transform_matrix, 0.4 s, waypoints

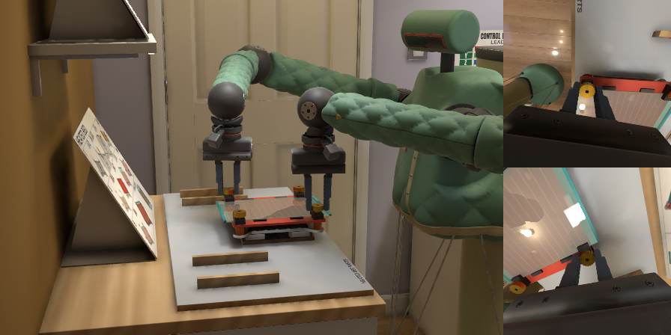R 718 304 91, 0 0 -100, 98 -22 0, 26. L 544 469 92, 0 0 -100, 99 -14 0, 26. Base. Camera 872 1803 501, -13 -96 -23, -99 14 -1
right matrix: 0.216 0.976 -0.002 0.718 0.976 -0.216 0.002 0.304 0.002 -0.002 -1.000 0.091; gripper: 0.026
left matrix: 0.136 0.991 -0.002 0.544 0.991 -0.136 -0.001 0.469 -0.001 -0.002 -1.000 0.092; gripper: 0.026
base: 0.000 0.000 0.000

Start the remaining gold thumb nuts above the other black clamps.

right matrix: 0.905 0.425 0.001 0.717 0.425 -0.905 -0.008 0.303 -0.002 0.007 -1.000 0.088; gripper: 0.001
left matrix: 0.854 0.520 -0.002 0.543 0.520 -0.854 0.002 0.468 -0.001 -0.003 -1.000 0.089; gripper: 0.001
